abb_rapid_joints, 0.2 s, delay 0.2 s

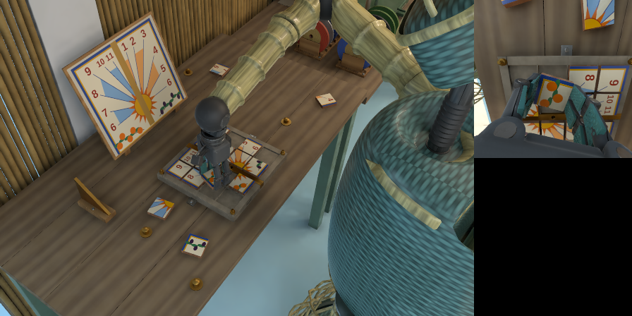R joints 99 19 76 118 -88 -76 15, 543 113 75, 1 0 -100, 99 -12 1, 56. Torso joints 651. Base. Camera -109 682 1095, 47 -48 -74, -71 -71 0
MoveAbsJ [99.1,18.6,75.8,118.0,-88.1,-76.1,14.8], vmax, fine, tool0;
g_MoveTo 55.7;
Set_torso [651.3];
Set_base [0.0,0.0,0.0];

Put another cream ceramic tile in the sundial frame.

MoveAbsJ [98.3,17.1,75.3,124.0,-90.1,-75.5,5.7], vmax, fine, tool0;
g_MoveTo 52.9;
